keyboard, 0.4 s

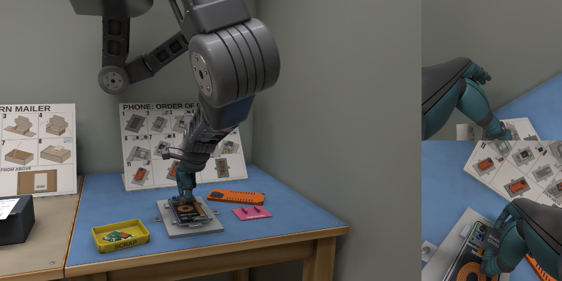R -71 343 861, -1 100 -1, -28 0 96, 25, tips 17 19 107, 17 74 108, 6 44 63, -10 42 56. L 99 39 1106, 0 100 0, -95 0 -30, 96, tips 15 12 123, 21 -106 124, 4 -106 125, -13 -107 122. Base. Camera 368, 0 20 98, 100 -1 0

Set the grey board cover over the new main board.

R> z4 thumb -1 -7 1 index -1 7 1 middle 0 -1 3 ring 0 -1 3
